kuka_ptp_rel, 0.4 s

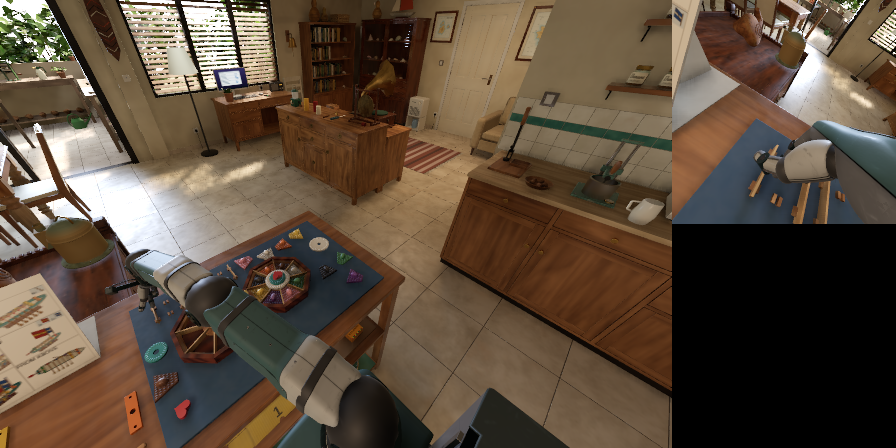R joints -14 74 35 47 25, 786 212 918, -23 20 -95, 96 -10 -26, 0, tips 51 45 118, 20 45 119, 5 40 64. Torso joints 685. Base. Camera 2 113 1650, 57 -55 -61, -70 -72 0

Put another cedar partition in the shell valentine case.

PTP_REL {A1 0.06, A2 1.11, A3 -0.85, A4 -0.27, A5 -0.05}
SET_thumb({thumb_x 0.0, thumb_y -2.1, thumb_z 0.0})
